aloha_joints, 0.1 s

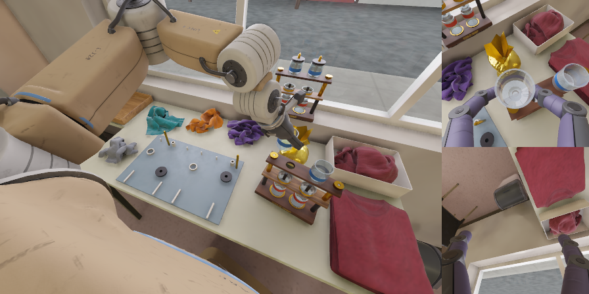R joints -25 133 37 103 -67 16 61, 460 -432 370, 40 -10 -91, 26 97 0, 126, tips 0 -74 146, 0 74 147. L joints 108 22 -97 114 -69 -25 -112, 485 93 278, 59 -24 -77, -37 -93 0, 43, tips 0 30 145, 0 -30 146. Torso joints 436. Base. Head 36 48. Camera 91 45 626, 54 39 -74, 59 -81 0
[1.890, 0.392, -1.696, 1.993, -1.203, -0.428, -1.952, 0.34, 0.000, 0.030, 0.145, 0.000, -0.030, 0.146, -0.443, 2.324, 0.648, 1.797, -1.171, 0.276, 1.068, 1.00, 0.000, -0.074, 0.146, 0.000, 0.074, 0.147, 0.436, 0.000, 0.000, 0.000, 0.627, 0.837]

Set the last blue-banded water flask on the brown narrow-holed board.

[1.870, 0.325, -1.687, 1.976, -1.180, -0.435, -1.984, 0.22, 0.000, 0.011, 0.140, 0.000, -0.005, 0.138, -0.442, 2.324, 0.648, 1.797, -1.171, 0.276, 1.068, 1.00, 0.000, -0.074, 0.146, 0.000, 0.074, 0.147, 0.436, 0.000, 0.000, 0.000, 0.626, 0.837]
